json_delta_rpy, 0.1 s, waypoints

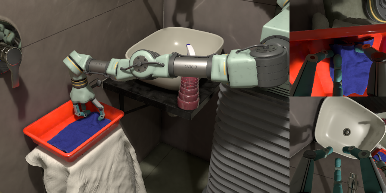R 591 -199 1097, 0 0 -100, 0 100 0, 30, tips 0 -23 147, 20 12 147, -20 12 147. L 649 370 709, -5 -2 -100, -89 -46 6, 45, tips 0 55 144, 18 -11 146, 13 7 121. Camera -185 1056 1482, 52 -66 -54, -79 -61 -1

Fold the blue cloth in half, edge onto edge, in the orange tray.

{"right": {"position": {"x": 0.0, "y": 0.4, "z": 0.1}, "rotation": {"roll": 0.0, "pitch": -0.1, "yaw": 0.0}, "thumb": {"thumb_x": 0.0, "thumb_y": 0.2, "thumb_z": 0.3}, "index": {"index_x": 0.0, "index_y": 0.5, "index_z": 0.7}, "middle": {"middle_x": 0.0, "middle_y": 0.4, "middle_z": 0.7}}, "left": {"position": {"x": 0.7, "y": -7.5, "z": -0.6}, "rotation": {"roll": -0.8, "pitch": -0.2, "yaw": -8.2}, "thumb": {"thumb_x": 0.0, "thumb_y": -0.2, "thumb_z": -0.1}, "index": {"index_x": 0.8, "index_y": 0.1, "index_z": 0.2}, "middle": {"middle_x": -0.1, "middle_y": -0.1, "middle_z": 0.0}}}
